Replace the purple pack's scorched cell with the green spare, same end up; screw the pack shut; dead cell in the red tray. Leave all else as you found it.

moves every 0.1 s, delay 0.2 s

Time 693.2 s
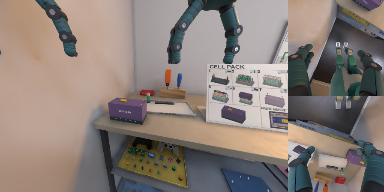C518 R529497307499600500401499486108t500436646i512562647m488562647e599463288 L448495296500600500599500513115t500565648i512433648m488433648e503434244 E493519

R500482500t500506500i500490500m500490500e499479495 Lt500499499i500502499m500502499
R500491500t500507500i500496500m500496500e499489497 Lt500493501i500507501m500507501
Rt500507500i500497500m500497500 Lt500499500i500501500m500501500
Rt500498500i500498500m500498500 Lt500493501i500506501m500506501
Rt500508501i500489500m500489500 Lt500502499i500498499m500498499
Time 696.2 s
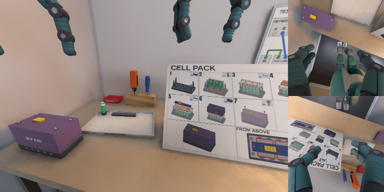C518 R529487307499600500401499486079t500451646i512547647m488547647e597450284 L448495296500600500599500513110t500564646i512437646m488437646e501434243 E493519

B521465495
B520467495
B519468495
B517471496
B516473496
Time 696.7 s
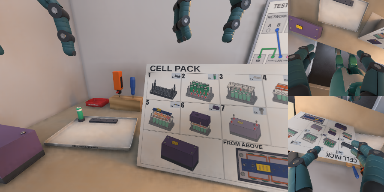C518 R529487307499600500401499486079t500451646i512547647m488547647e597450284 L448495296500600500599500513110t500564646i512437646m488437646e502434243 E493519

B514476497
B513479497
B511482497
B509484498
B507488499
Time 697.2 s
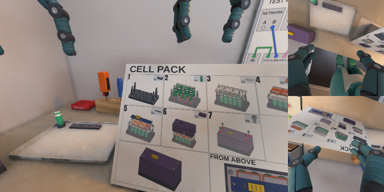C518 R529487307499600500401499486079t500451646i512547647m488547647e597450285 L448495296500600500599500513110t500564646i512437646m488437646e502434244 E493519

B505491499
B503495499
hold
hold
hold
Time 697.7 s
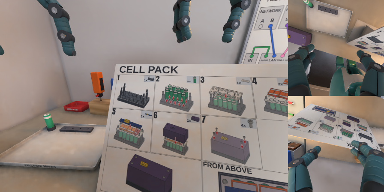C518 R529487307499600500401499486079t500451646i512547647m488547647e598450285 L448495296500600500599500513110t500564646i512437646m488437646e503434244 E493519

hold
hold
L499503509499494500500t500494500i500506500m500506500
L497505518497487499500t500487500i500513500m500513500
L495507526495480499500i500513500m500513500
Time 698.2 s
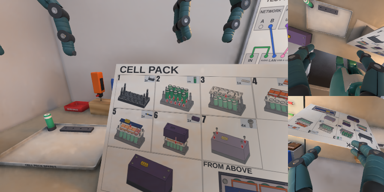C518 R529487307499600500401499486079t500451646i512547647m488547647e599450285 L448495296500600500599500514110t500564646i512437646m488437646e503434245 E493519

L494508529495474498500t500492500i500513500m500513500
L494509530494470497500t500496500i500511500m500511500
L494508529494468497500t500496500i500506500m500506500
L494508527495468496500t500494500i500505501m500505501
L495507525496467495500t500492500
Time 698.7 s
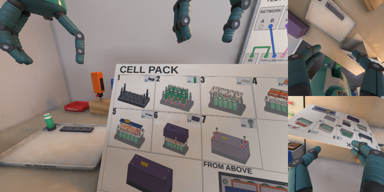C518 R529487307499600500401499486079t500451646i512547647m488547647e599450285 L444499312507599490579501561077t500550646i512456646m488456646e490438261 E493519

L495507523496467494500t500496500i500507500m500507500
L495507523497467494500t500501500i500501500m500501500
L495507523498468494500t500496500i500503500m500503500
L495506522498468493500t500497500i500498500m500498500e477501511
L495506521499467492500t500497500e480501509
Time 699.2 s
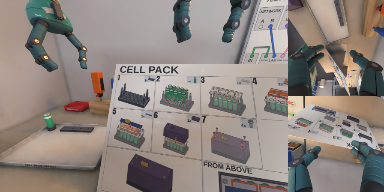C518 R529487307499600500401499486079t500451646i512547647m488547647e599450285 L442503324521597492535500593067t500545646i512461647m488461647e478441269 E493519

L495507520500467493500e489509508
L495507520501468493500e494511506
L496507521502468493500e496508504
L496506521503467493500e501510503
L496507521503467494500e505511502
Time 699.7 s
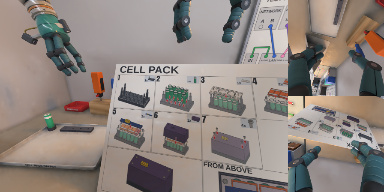C518 R529487307499600500401499486079t500451646i512547647m488547647e599450285 L439507337536593511470500595066t500542646i512459647m488459647e469445275 E493519

L496508522504468494500e507510501
L496507524505468494500e511513500
L496508524505468495500e513515499
L497509526505468496500
L497507528506469497500
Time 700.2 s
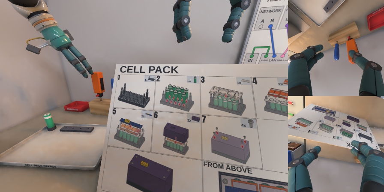C518 R529487307499600500401499486079t500451646i512547647m488547647e599450286 L436511350530587539420501560066t500542646i512459647m488459647e473452275 E493519

L496510528506471498500
L496508525505477498500
L498506520504484499500
L499503512503491500500
L500501504
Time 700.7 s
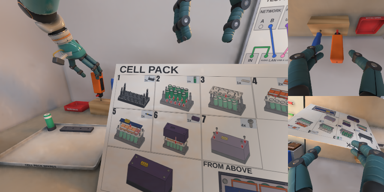C518 R529487307499600500401499486079t500451646i512547647m488547647e599450285 L434515364511581557402500518066t500542646i512459647m488459647e478457274 E493519

L500500500500500500500
hold
L500502501
L501511504
L503520509
L504524513499500500500
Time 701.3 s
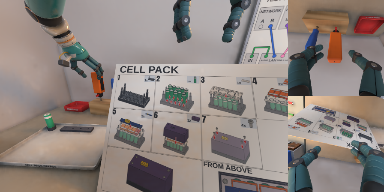C518 R529487307499600500401499486079t500451646i512547647m488547647e599450285 L434515365509581558401500515066t500542646i512459647m488459647e478458275 E493519

L503524515
L502523515
L502520513
L502511508
L501503503
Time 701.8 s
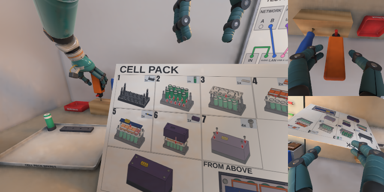C518 R529487307499600500401499486079t500451646i512547647m488547647e599450285 L435528373509582557401500515066t500542646i512459647m488459647e471467278 E493519

hold
hold
Lt500496500i500504500m500504500
Lt500495500i500505500m500505500
Lt500495500i500505500m500505500
Lt500495500i500505500m500505500
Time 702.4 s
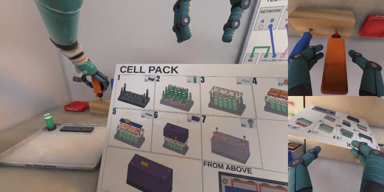C518 R529487307499600500401499486079t500451646i512547647m488547647e599450285 L435530374509581557401500515063t500540646i512461647m488461647e471468278 E493519

Lt500495500i500505500m500505500
Lt500495500i500505500m500505500
Lt500495500i500505500m500505500
Lt500495500i500505500m500505500
Lt500494500i500505500m500505500
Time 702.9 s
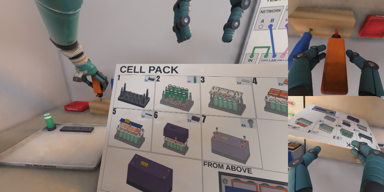C518 R529487307499600500401499486079t500451646i512547647m488547647e599450285 L435530374509581557401500515048t500533646i512468647m488468647e471468278 E493519

Lt500494500i500505500m500505500
Lt500494500i500501500m500502500
Lt500493498i500505499m500505499
Lt500482494i500514496m500514496
Lt500472488i500524492m500523492
L500498500t500470486i500525491m500525491
L500488500t500470486i500526491m500526491
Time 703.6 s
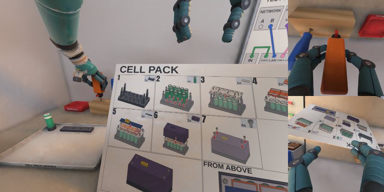C518 R529487307499600500401499486079t500451646i512547647m488547647e599450285 L435530374509581557401500515037t500526646i512472647m488472647e471468278 E493519

L500475500
L500461500
L499453498
L494451489e504471494
L489455477e509469491
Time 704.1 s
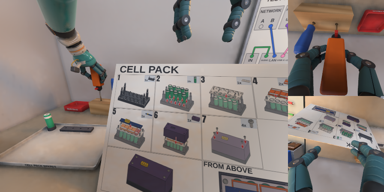C518 R529487307499600500401499486079t500451646i512547647m488547647e599450285 L435518374509581558401500515036t500525645i512473646m488473646e472463278 E493519

L484461464
L480470454
L477473450
L476474448
L476475448500500500500
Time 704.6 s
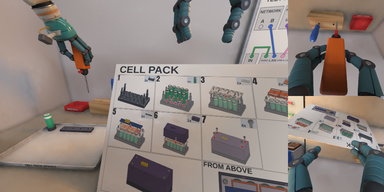C518 R529487307499600500401499486079t500451646i512547647m488547647e599450285 L428497357509581558401500515036t500525645i512473646m488473646e478449272 E493519

R498500499 L476475448e503477489
R489498497502498500500e494493501 L475476448e499475490
R478497495505495500500e487486503 L475476448e495476491
R464495493509492501500e478485507 L474476447e493476490
R454494490512489502500 L475477447500500501500e489475491
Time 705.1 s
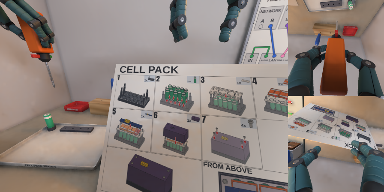C518 R526487306499600502401499484079t500451646i512547647m488547647e597449286 L415484328509581558401500515036t500525645i512473646m488473646e480437266 E493519

R447493488516485503500 L475476448e486473490
R444493488519483505500 L475476448499499500500e484473490
R443493487521481507500 L476477449499499500500e481474490
R445493487522479509500 L478479453e481475490
R447494488521478510500 L483483463e484481491
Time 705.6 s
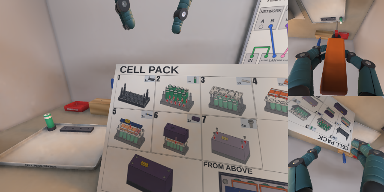C518 R499483300489595529408502460079t500451646i512547647m488547647e581442290 L403472300509581558401500514036t500525645i512473646m488473646e475423261 E493519

R448494489520478512500e476510508 L487487474e487485492
R449496490519479514500 L493494487
R450492491519479516500 L498495496
R450496491517478517500
R449496491515478519500 L500500500
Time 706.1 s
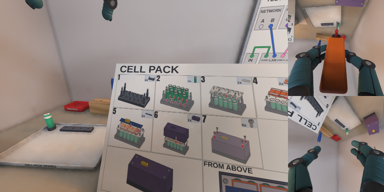C518 R467479293450570551433506426079t500451646i512547647m488547647e565445294 L396465285509581558401500514036t500525645i512473646m488473646e467413256 E493519

R447495491513478520500
R445495491512478520500
R444496492510480520500
R444496492508482519500
R447496493506484517500
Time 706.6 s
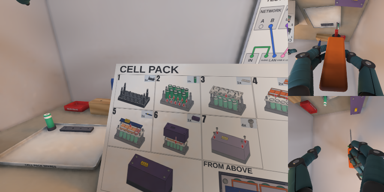C518 R436475287413534535465507406079t500451646i512547647m488547647e555463298 L396465285508581557401500514036t500525645i512473646m488473646e467413257 E493519

R451496494504487515500
R461497496503491511500
R472498497502494507500
R485500499
R495501501500499501500
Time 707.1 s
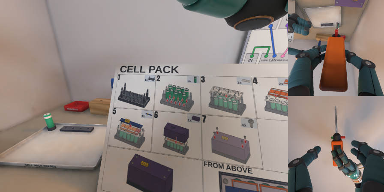C518 R413472282402510516485509402079t500451646i512547647m488547647e541477296 L396465285508581557401500514036t500525645i512473646m488473646e467413256 E493519

hold
hold
hold
hold
R493501501
R485501502
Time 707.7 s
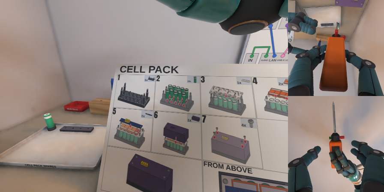C518 R411472282402509515486509401079t500451645i512547647m488547647e540478296 L396465285508581557401500514036t500525645i512473646m488473646e467413257 E493519

R480502503
R479502503
R480502503
R483501503
R491500502
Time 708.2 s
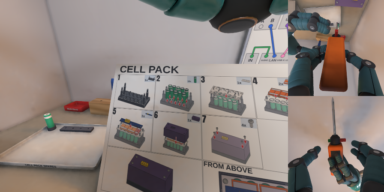C518 R403473284402509515485509401079t500451646i512547647m488547647e532477293 L396465285508581557401500514036t500525645i512473646m488473646e467413257 E493519

R497500500
hold
hold
Rt500512500i500491500
Rt500521500i500482500
Ri500482500
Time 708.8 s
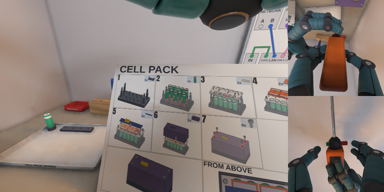C518 R399473284402509515485509401078t500451646i512547647m488547647e529477292 L396465285508581557401500514036t500525645i512473646m488473646e467413257 E493519

Rt500512500i500484500
Rt500506500i500484499
Rt500509499i500483498
Rt500512498
Rt500513497i500490498
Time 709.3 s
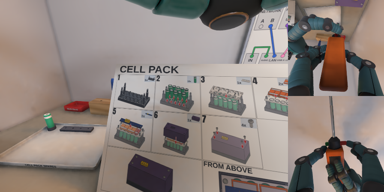C518 R399473284402509515485509401052t500470646i512529648m488547647e529477292 L396465285508581557401500514036t500525645i512473646m488473646e467413257 E493519

Rt500514496
Rt500514495
R500500499500499500500t500514494
hold
hold
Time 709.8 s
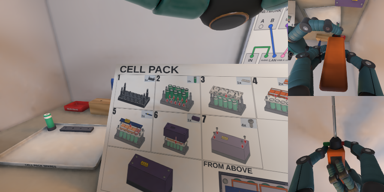C518 R399473284402509515486508401047t500473645i512527648m488547647e529477292 L396465285508581557401500515036t500525645i512473646m488473646e467413257 E493519

Rt500500501i500491498
R501499498t500500501i500497500
R502499499t500499500i500501500m500501500
R504499500t500500499i500504500m500503500
R512499498t500499499i500505500m500504500
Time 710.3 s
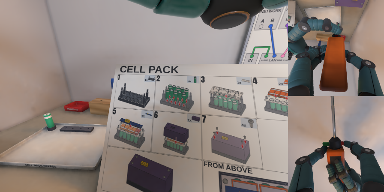C518 R399473284401509514486509401050t500470646i512527648m488547647e530476292 L396465285509581557401500515036t500525645i512472646m488473646e467413256 E493519

R522499496t500497500i500505500m500505500
R533503494499500498500t500483500i500518499m500512500
R537510493499501496500t500475500i500524499m500518500 L499500500
R525531494498501492500t500475499i500525498m500517500 L493505501
R506550495496500487500t500485500i500516499m500512500 L484512503
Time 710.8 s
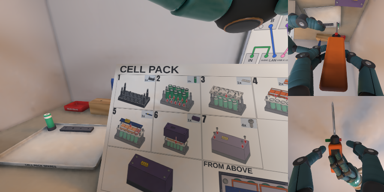C518 R410474282402511515486508401070t500461646i512538648m488556647e537477295 L396465285508581557401500515036t500525645i512473646m488473646e467413257 E493519

R494560497495500484500m500503499 L472520505499500500500t500471488i500527491
R490560498495501482500t500498500m500497500 L464526506
R489560497495501481500m500494500 L460530506498500500500
R489558497495501481500m500494500 L458531507498500500500
R489559497495501481500m500494500e469489489 L457533508498500500500
